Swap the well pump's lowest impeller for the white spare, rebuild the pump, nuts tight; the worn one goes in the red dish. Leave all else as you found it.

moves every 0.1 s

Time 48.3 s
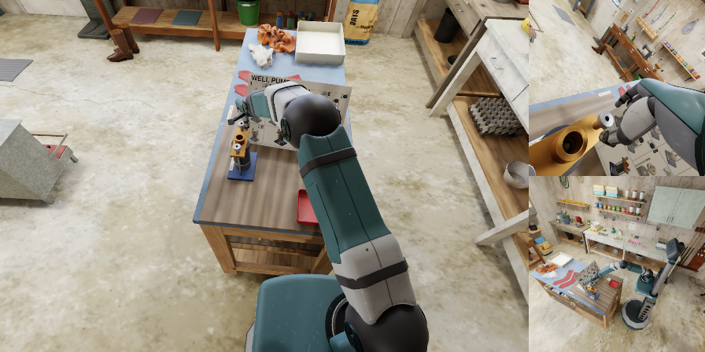C555 R477672432496599513468486594038t515511624i515583626m506543574e516576330 E506556

hold
hold
R501499511500501500500
R500498522
R495498525
R488499520
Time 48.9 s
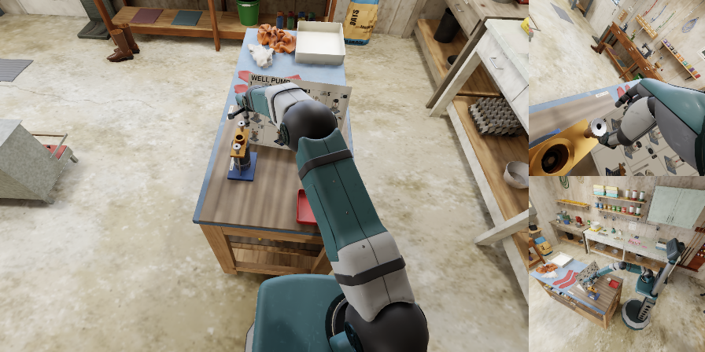C555 R477672439496599512469487594041t513507624i515583626m506543574e516582332 E506556

R481499510501498500500t502504500
R476499500501497500500t504505501
R479500489500497500500t507503501
R488501480500498500500t508499501
R499500474t506496500
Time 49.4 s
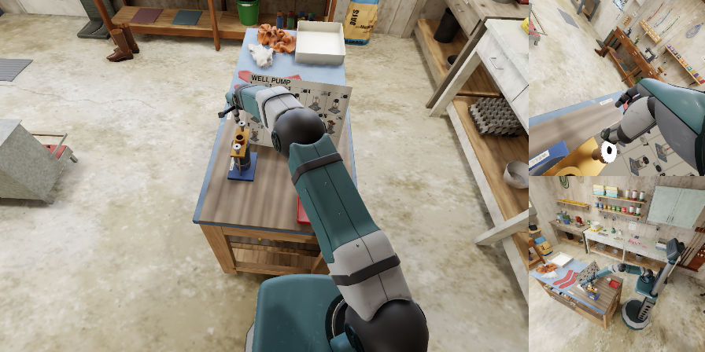C555 R468672438496599512464487593034t516514625i515583626m506543574e513585332 E506556

R509499475t502496500
R522501486500502500500t498498500
R528503499500504500500
R521502504
hold
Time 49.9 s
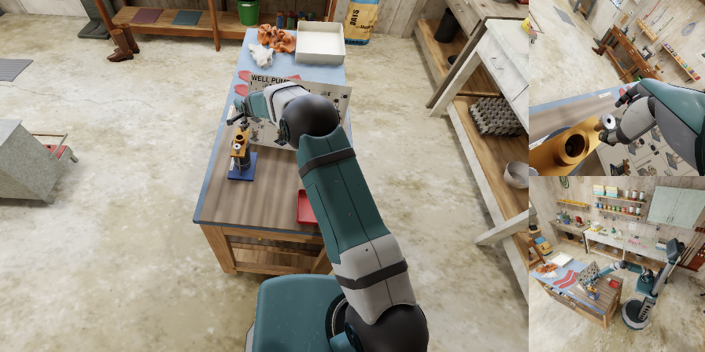C555 R477672432495599513468486594037t516511625i515583626m506543574e516576330 E506556

hold
hold
hold
hold
hold
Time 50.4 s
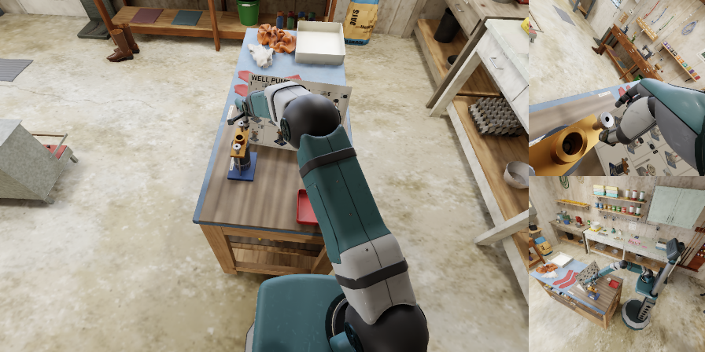C555 R477672432496599513468486594037t516511625i515583626m506543574e516576330 E506556

hold
hold
R501501499498506506500t500505500i500494500
R501501497496513512500t500511500i500488500
R502500496494518516500t500511500i500488500
R502500495493519517500t500511500i500488500
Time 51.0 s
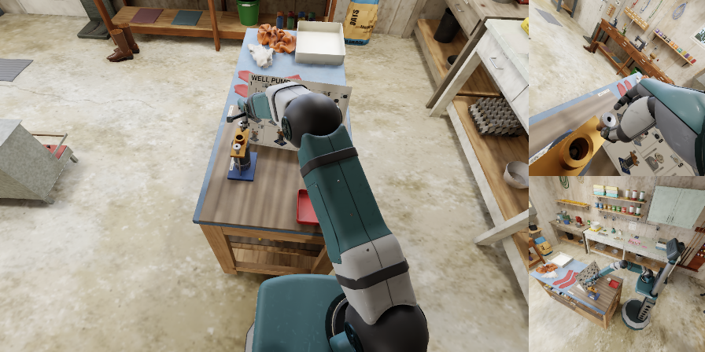C555 R477673431484598510484487598025t515518625i515573626m506543574e517575330 E506556

R501501495493520518500t500497500i500487500
R500501495494520519500t501501499i500498499
R501501496494519517500t502505498i501497498m500500497
R502502496495515514500t502518496i502489496
R502501498497509508500t500504500i500498501m500500501
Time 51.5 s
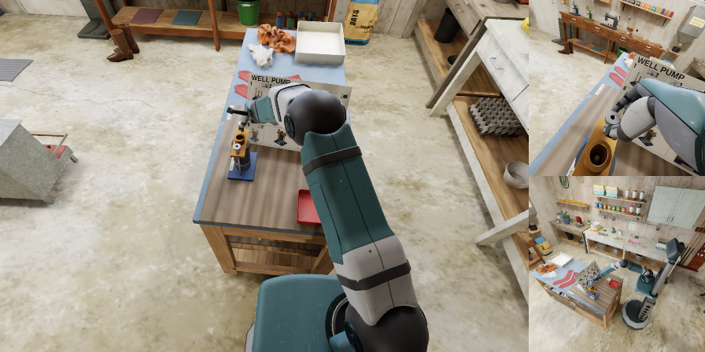C555 R476673429458590510520499598013t516526623i516564624m507544572e518573329 E506556

Rt499503501i499503501
Rt500500501i500498499m500500501
R501501499500500500500t501506498i501493497m500500497
R501500500t501508498i501489497
R500499500500498498500m500500497
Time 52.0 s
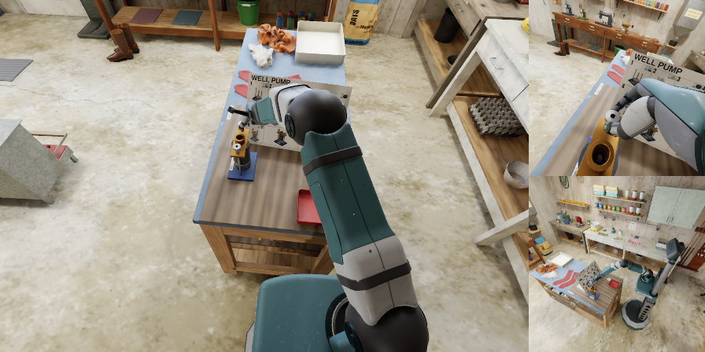C555 R477673429456589510523500597011t516528623i516565624m507543572e518573329 E506556

R498498501499490490500t500510498i501489498m500500497
R497498501498481481500m500500497
R496498501499473476500t500511497i502488497m500500497
R495499500502467473500m500500497
R495499499505463473500m500500497
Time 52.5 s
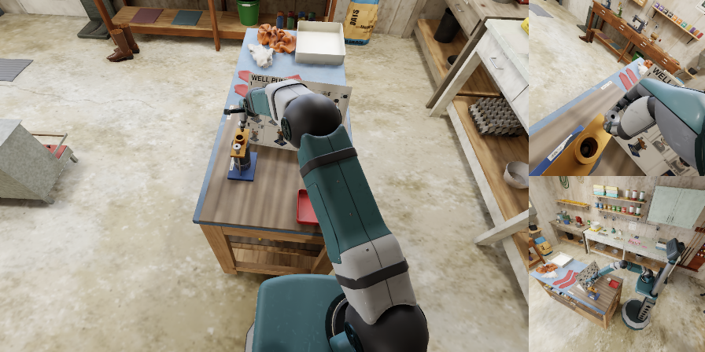C555 R476673429485599499486499599011t516528624i516564625m507544567e516576330 E506556

R495500498508462473500
R496501497512463475500m500500497
R496501496515464477500
R497501495517468480500
R498502495516474483500m500501499
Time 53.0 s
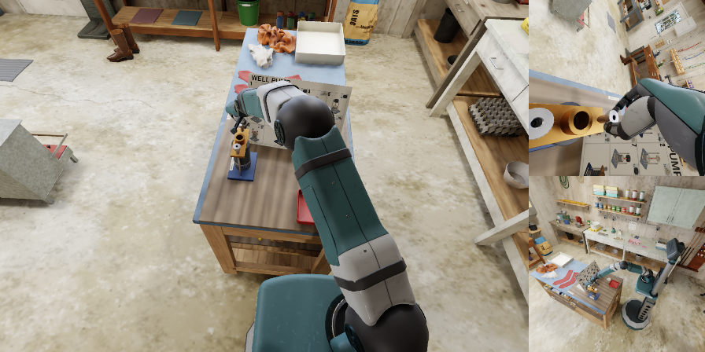C555 R475673429523594524429499571011t516528624i516564625m507544564e513575328 E506556

R500501497511485490500
hold
hold
hold
R500501500t500508498i501491497
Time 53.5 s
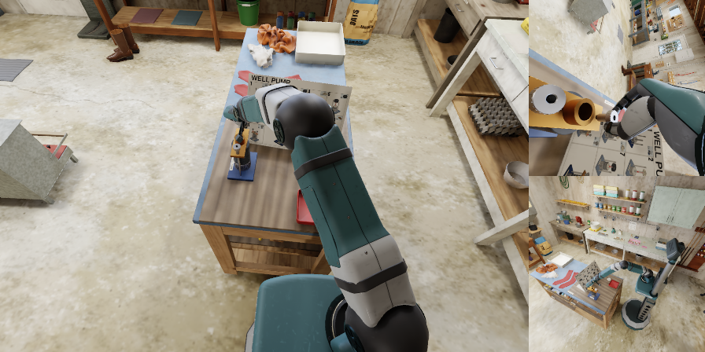C555 R475673428527589537420500560011t516528624i516564625m507545563e513574327 E506556

Rt500503499i500497499
Rt500499500i500501500
R501500501499501501500t500497500i500504500
R501499502493509506500t500495500i500505500
R501498503487518511500t500492500i500509500m500499505
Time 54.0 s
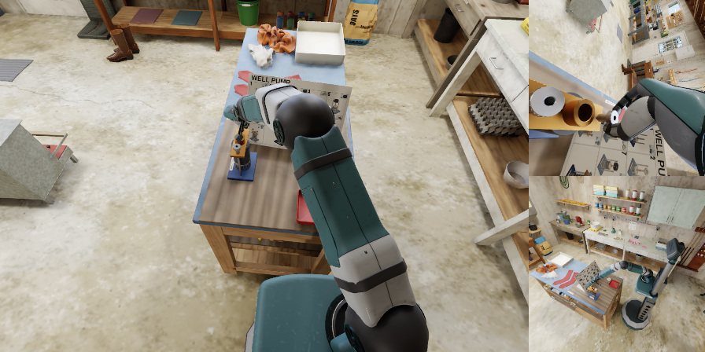C555 R475673428526591532423499564016t515525624i515567625m507545563e513574328 E506556

R502498504484525516500t500494500i500507500m500500506
R503498504485529518500m499500507
R503499503488529519500m499500506
R503499502491526517500t500500501m500499505
R502499501495516510500
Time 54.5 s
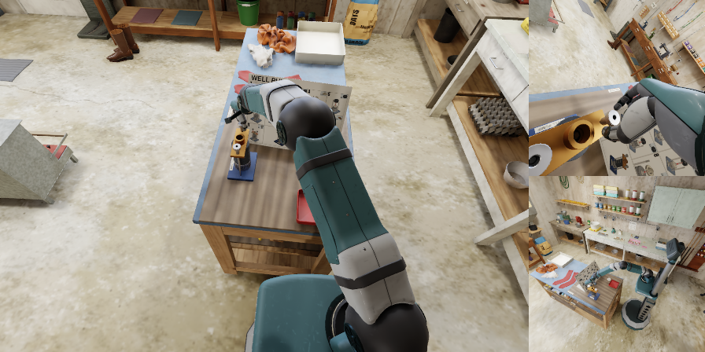C555 R476673429503600502462500592025t515519624i515574625m506544572e515578330 E506556

Rm500500502
hold
R501500500
Rt500507500i500495501
Rt500513500i500489501
Ri500489500
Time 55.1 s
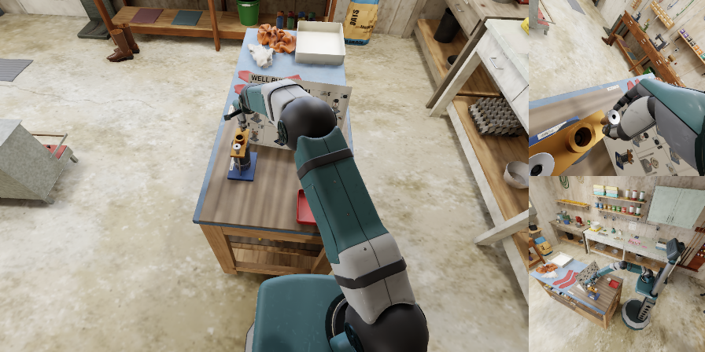C555 R476673429500600500466500594017t515525625i515571626m506543574e515578330 E506556

Rt500503499i500496499
Rt501505498i501494498m500500499
Rt501510497i501491497m500500497
Rt501511497i501490497
Rm500500497
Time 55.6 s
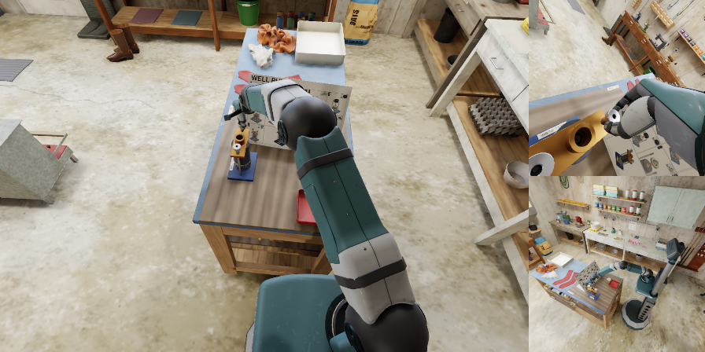C555 R476673429500600500466500594011t515529624i516566625m506544572e515578330 E506556

Rm500500497
Ri501491498m500500497
Rm500500497
hold
Rm500500497
hold
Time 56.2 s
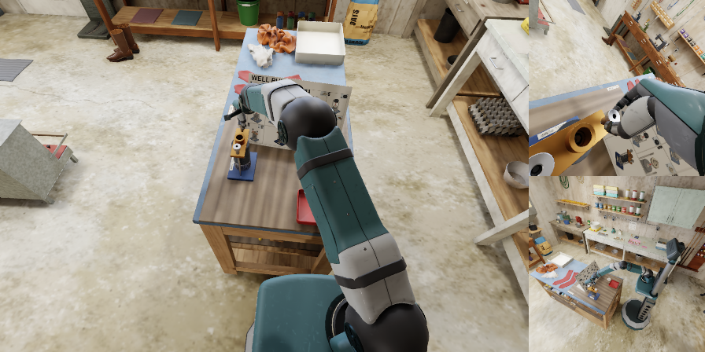C555 R476673429500600500466500594011t515529624i515566625m506544567e515578330 E506556

R499499500
Rm500500497
hold
hold
R500498500m500501499
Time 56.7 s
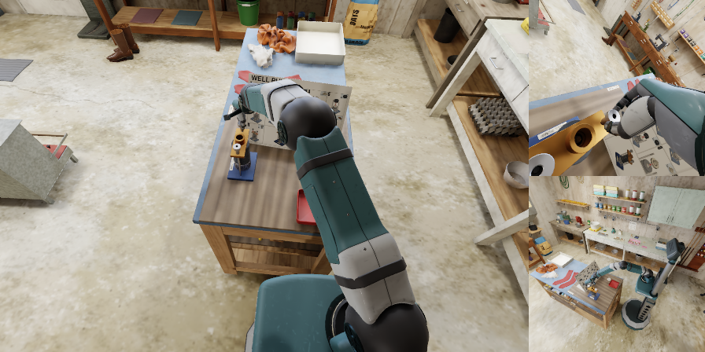C555 R476673429500600500466500594011t515529624i515566625m506544563e515578330 E506556

R500496500
R500495500
R500496500
R500497500
hold
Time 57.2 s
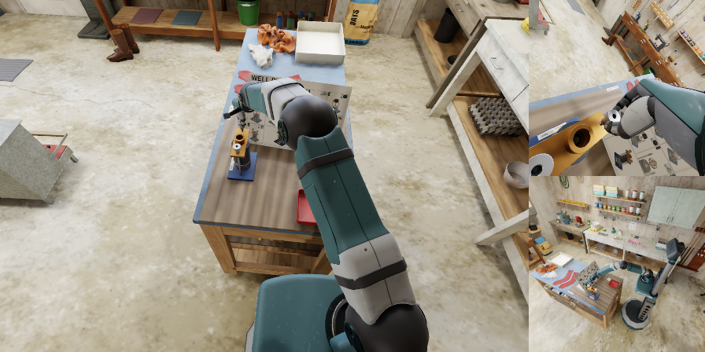C555 R476671429500600500466500594011t515529624i515566625m506545563e515577330 E506556

hold
hold
hold
R500496500
R501491500
R501484500
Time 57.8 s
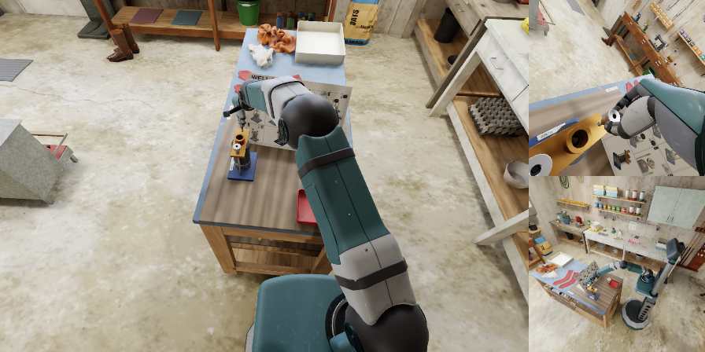C555 R476669429500600500466500594011t515529624i515566625m506545563e515576329 E506556

R504481499500501500500
R516487497500503500500
R530499495500504500500
R538512494500505500500
R540523493500506500500
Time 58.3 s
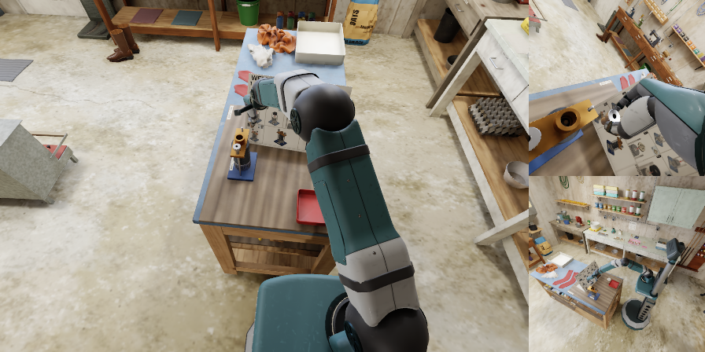C555 R488668427500600500472500596011t515529624i515566625m506545563e520569328 E506556

R532534495500505500500
R523544496499503500500
R515551498499502500500
R512554499500502500500
R511554499
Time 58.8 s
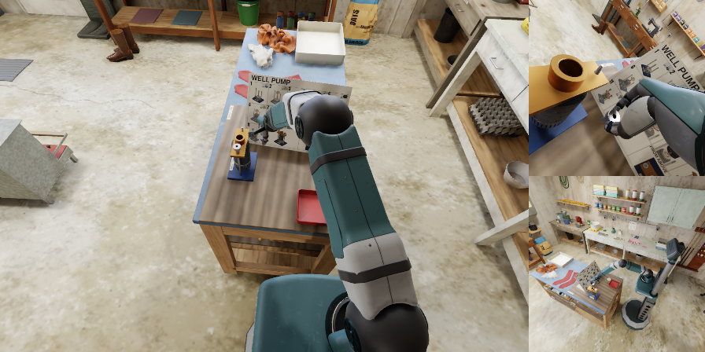C555 R498692425500600499478500597011t515529624i515566625m506545563e523579333 E506556

R509552498501501500500
R507547498
R504539499
R502528500500500500500
R501518500
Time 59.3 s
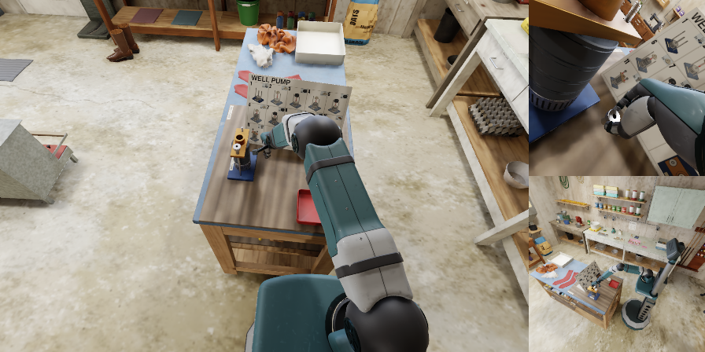C555 R500713424500600500478500598011t515529624i515566625m506545563e523595338 E506556

R501510500
R500505500
R500502500
hold
hold
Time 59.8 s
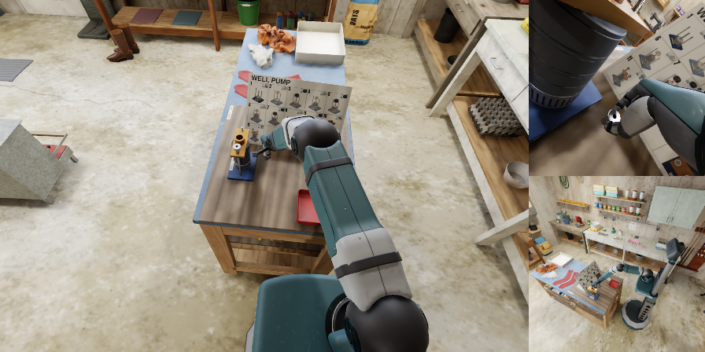C555 R500715425500600500478500598011t515529624i515566625m506545563e523598338 E506556

R500501500t501505499i501495499
Rt500499500i500499500
Rt500498500i500502500
R500499500t500496500i500504500
R500493500t500492500i500508500m500499503
R500484499t500492500m500499506
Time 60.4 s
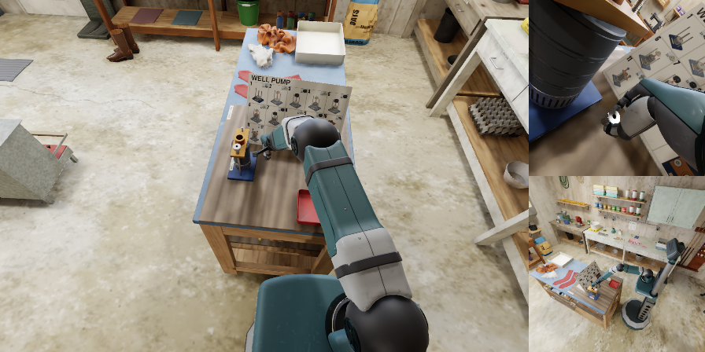C555 R500714424500600500478500598017t515525624i515570625m506544563e523597338 E506556

R499473498501502502500t500495500i500504500
R496464496501504504500m500500506
R492456491501507507500m500500506
R487451486502510511500m500500505
R484448483503512513500
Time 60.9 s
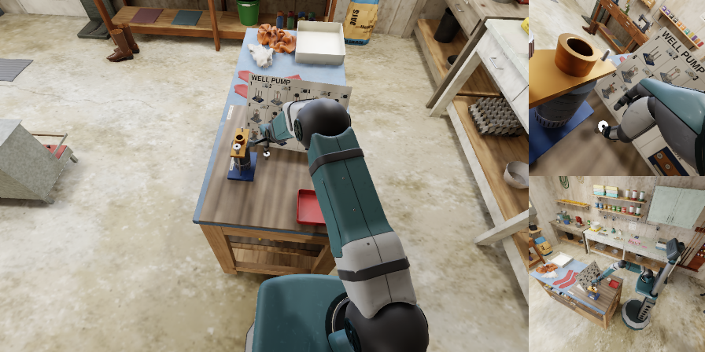C555 R496695421490599503488496599024t515520624i515574625m506543573e523579333 E506556

R483448482503513515500
R483450482502513516500m500500501
R481454480502513518500
R477462477502515521500
R475471474502516525500
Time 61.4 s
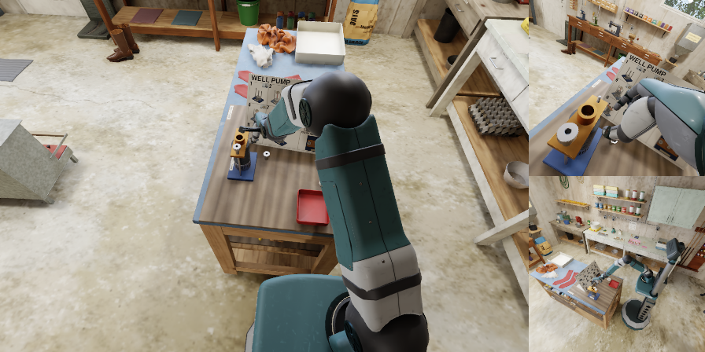C555 R486670412462591514515490598024t515520624i515574625m506543574e522559321 E506556

R473482472501515527500
R474490474500513526500
R479495480500509521500
R486497487500506514500
R493499493
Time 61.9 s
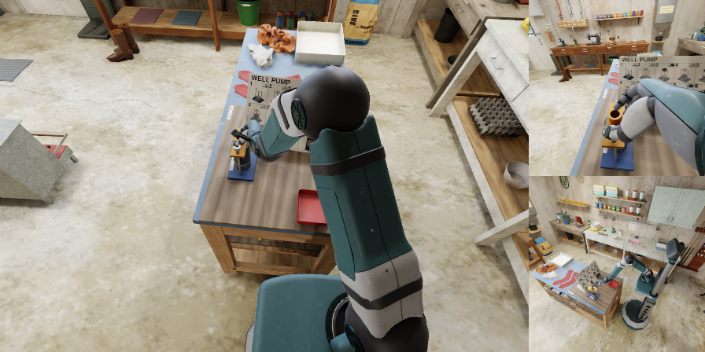C555 R474663401434570527537499593024t515520624i515574625m506543574e518554316 E506556

R497500498
R499500500500500500500
hold
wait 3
R500505500
R500511500
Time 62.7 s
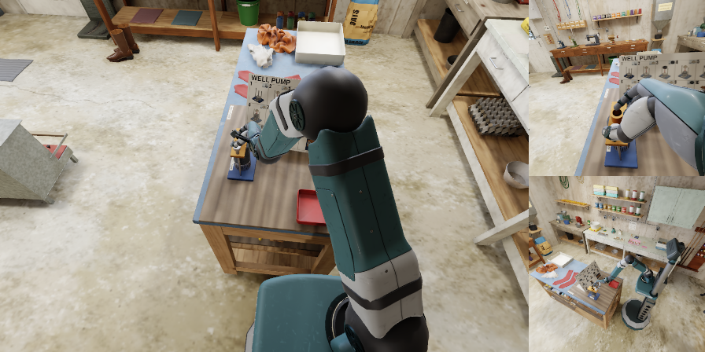C555 R473664401433569527537500593024t515520624i515574625m506543574e517555316 E506556

R501517500
R501521500
R501519500
R501516500
R501510500
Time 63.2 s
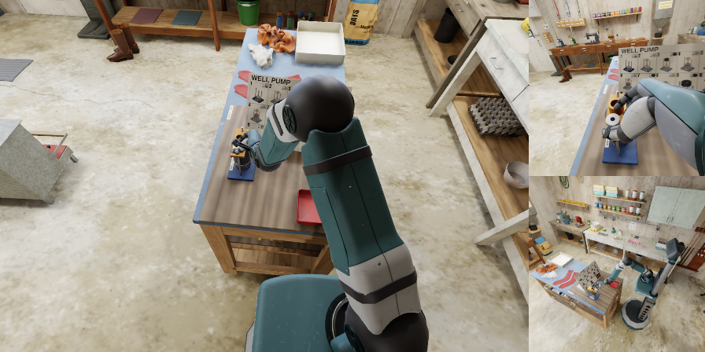C555 R473673401433569527537500593024t515520624i515574625m506543574e516561320 E506556

R501506500
R500503500
hold
hold
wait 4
Rt501511500i500488500
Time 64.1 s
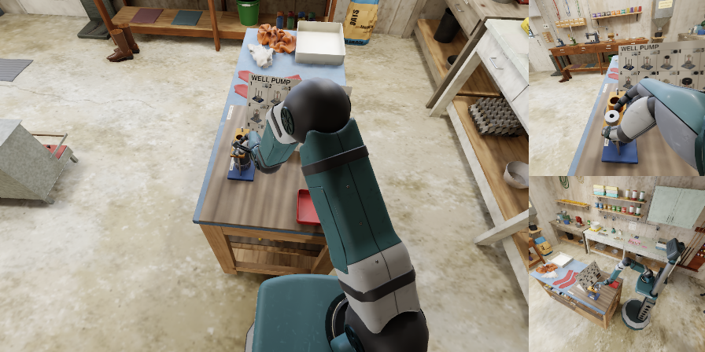C555 R473675401433569527537500593024t515520624i515574625m506543574e515562321 E506556

hold
Rt500511500i500488500
Rt500502500i500497499
Rt500507498i501491497m500500498
Rt501514495i502485494m500500497
Rt502517494i503483494
Rt501518494i503482494m500500497
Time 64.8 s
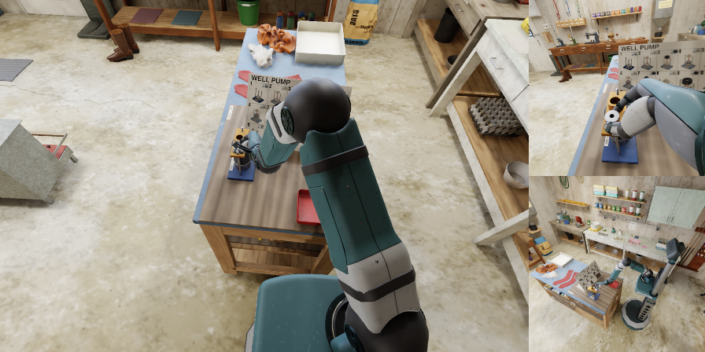C555 R474675401433569527537500593010t516529624i515564625m506544572e515562321 E506556

Rt501518495m500500497
Rm500500497
Rm500500497
R499499500498496494500
R498497501495489483500m500500497
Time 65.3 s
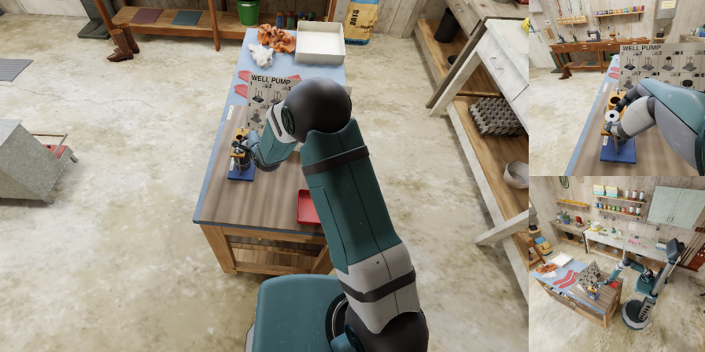C555 R473675401437574523534500594010t516529624i515564625m507544567e515562321 E506556

R497496503493481473500
R496496503494475468500t501517495m500500497
R495497502497469467500
R494498502501464467500
R494498500505460468500m500501498
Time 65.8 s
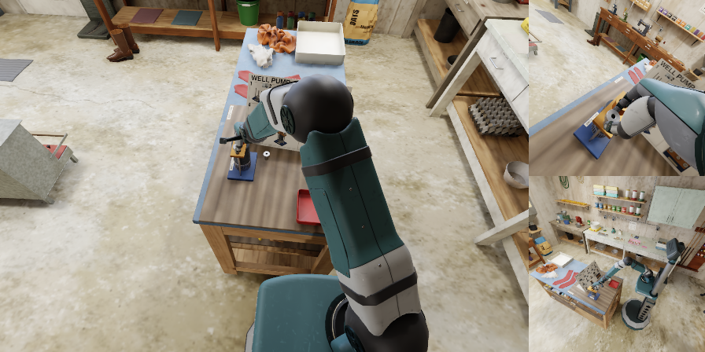C555 R473674401483599498481499598010t516529624i515564625m507544564e515559319 E506556

R495499498509458470500
R495500497514457472500
R496500495519458474500
R497501494523460476500
R498502494526465479500
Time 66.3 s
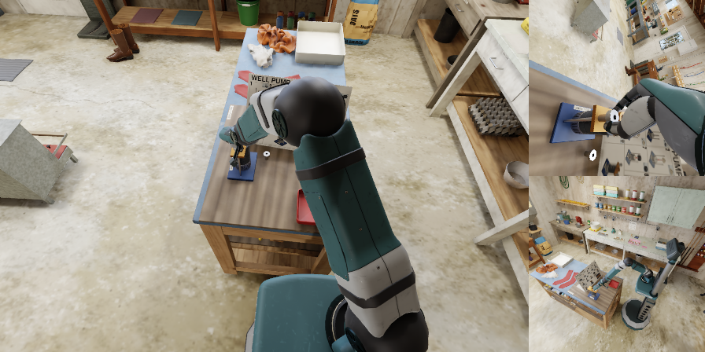C555 R472674401523592532420499559010t516529624i515564625m507545563e512559317 E506556

R500503494527470482500
R501504494528476485500
R501503495523484490500
R501501497512492495500
hold
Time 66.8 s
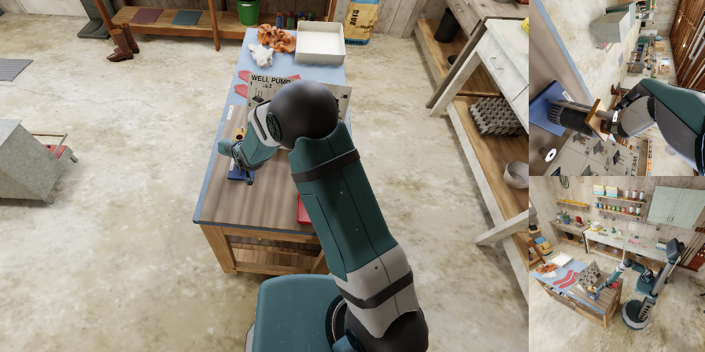C555 R472674400523569569405500532010t516529624i515565625m507545563e510560317 E506556

R500500500500500500500
hold
Rt500509498i502491498
R500501500t500501500i500500501
Rt500498500i500502500
R500500500t500496500i500504500
R501499501496504504500t500489500i500510499m500499503
R501497504490511512500t500481500i500518500m500499506
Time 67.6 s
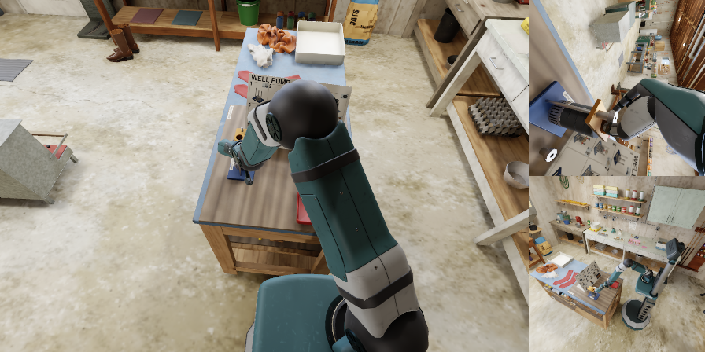C555 R472675400523571567406499534018t516524624i515569625m507544563e510560317 E506556

R502495507484519519500t500486500i500514500
R502494509480525523500i500508500m500500506
R503494510479528525500t499498500m500500506
R503495510479530526500
R504496509480529524500
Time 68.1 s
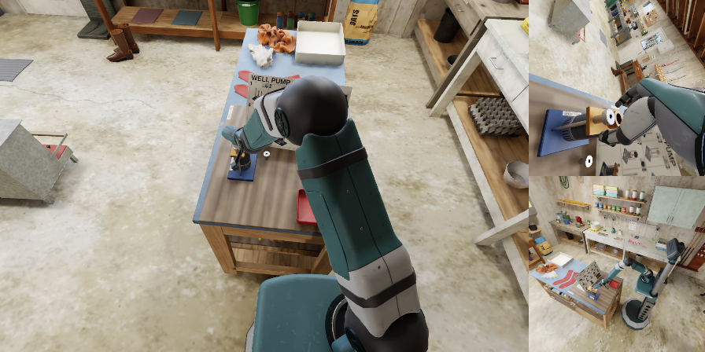C555 R473673403510595531434483573038t515510624i515583625m507543573e513559318 E506556

R504497508483527521500
R503498505488519515500m499500501
R502499502494509507500
hold
hold
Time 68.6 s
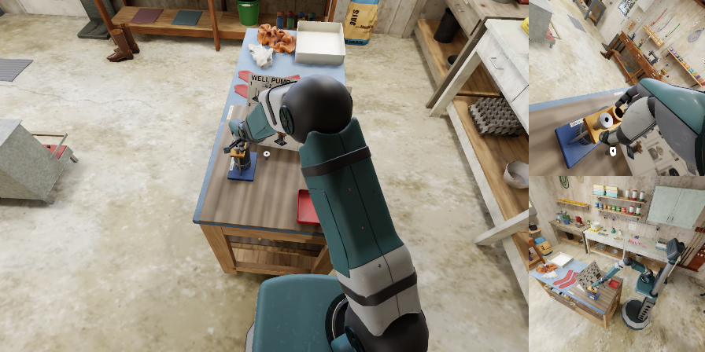C555 R473673404495599512461487591038t515510624i515583625m506543574e514559319 E506556

R500500500501500500500
R500500500
R500500500500500500500
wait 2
R501500512500501500500
R500501523
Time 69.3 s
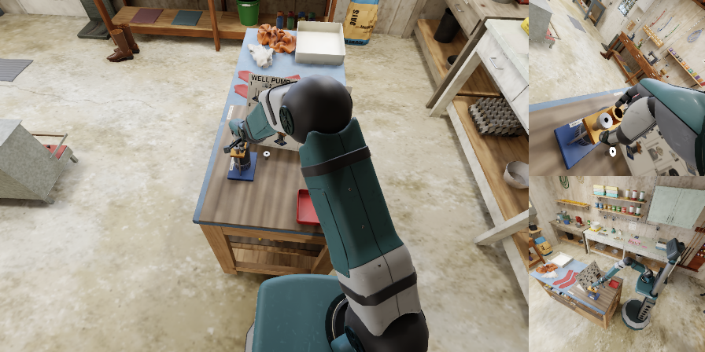C555 R473672406495599513461486591038t515510624i515583625m506544574e514560319 E506556

R494501525
R487500519t501502500
R480499508500498500500t502503500
R477499497501497500500t504503500
R481500487501496500500t507502500
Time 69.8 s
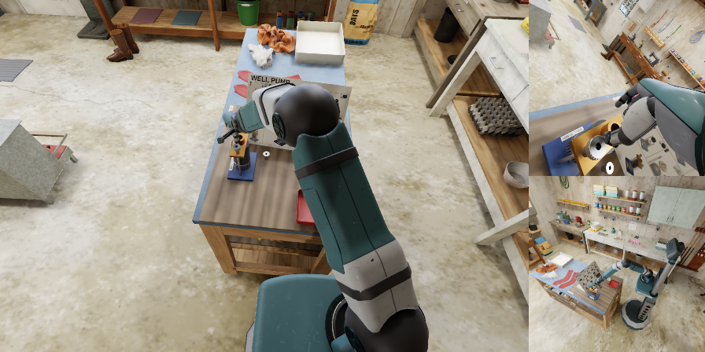C555 R466672413494599512459486590035t510514624i515583625m506544574e511566322 E506556

R490501479t507498500
R503501478t506496501
R513500482t503495501
R520500492500503500500t499496500
R522500502500504500500t497497500
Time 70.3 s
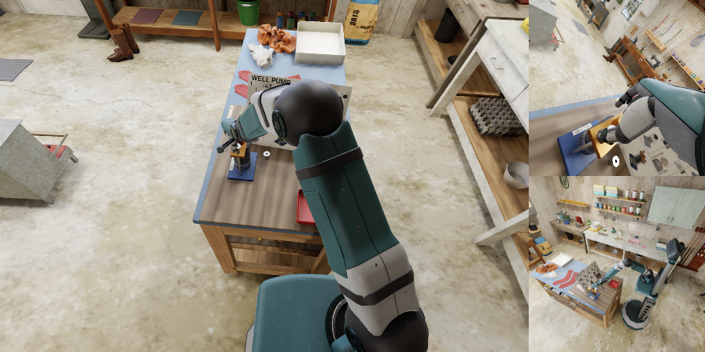C555 R468673405494599513459486590037t521511625i515583625m506544574e512561319 E506556

R518500512499504500500t495498500
R511499520500503500500t493500500
R499500522500501500500t493504500
R488500519501499500500t495508500
R480500509500497500500t499509500
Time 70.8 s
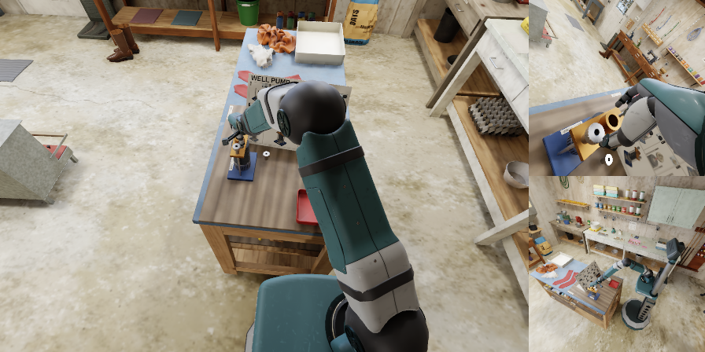C555 R471673413494599513462486591043t510505624i515583625m506544574e513564322 E506556

R477499499500496500500t503508500
R481499488500496500500t507506500
R489500480t508501500
R502500478t508496501
R512501481t505493501
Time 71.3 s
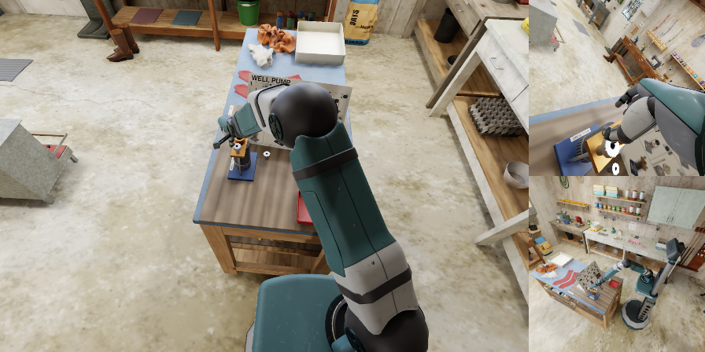C555 R465672407494599512457486589029t516519624i515583625m506544574e511563320 E506556

R520501491500502500500t502491501
R523501502500504500500t498491500
R519500513500504500500t495493500
R511500520t492497500
R499500522t492502500
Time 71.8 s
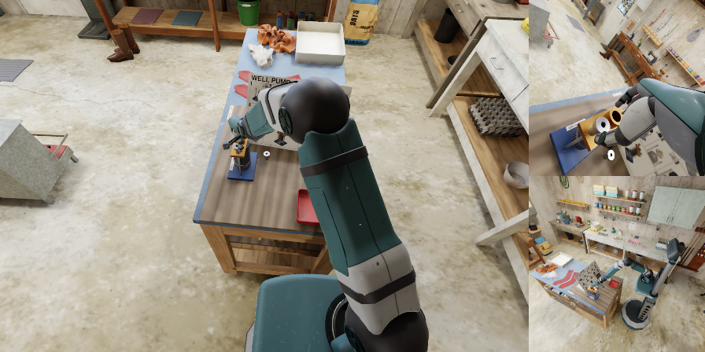C555 R473672409495599512462486591045t518503624i515583625m506544574e514562321 E506556

R488499519t494506500
R480499510500498500500t498508500
R477499499500497500500t502509501
R481500488501496500500t507508501
R488500480t510503501
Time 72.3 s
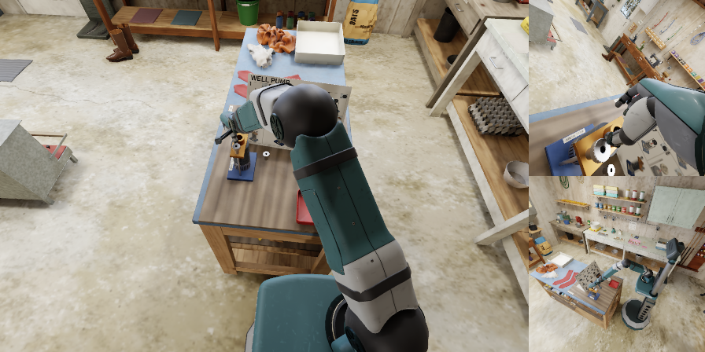C555 R465672412494599513458486590032t507516624i515583625m506544574e511565321 E506556

R501501478t510497501
R513501481t507493501
R521501491500503500500t503491500
R524501502499504500500t499491500
R519500512499504500500t496493500
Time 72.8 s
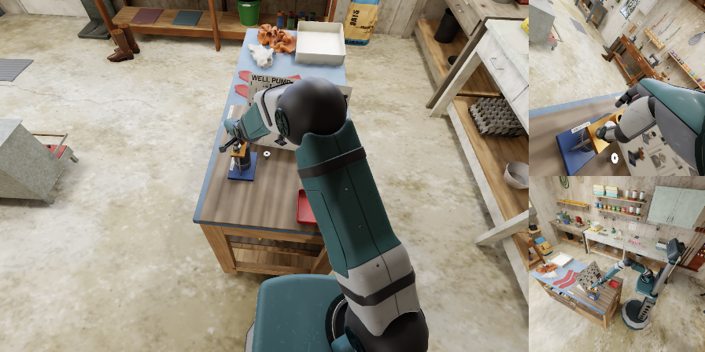C555 R471672406494599513460486591038t524511624i515583625m506544574e514560319 E506556

R511500520500503500500t492497500
R499500522t492501500
R488499520501499500500t493506500
R480499510501497500500t497509500
R477499499500496500500t502510500
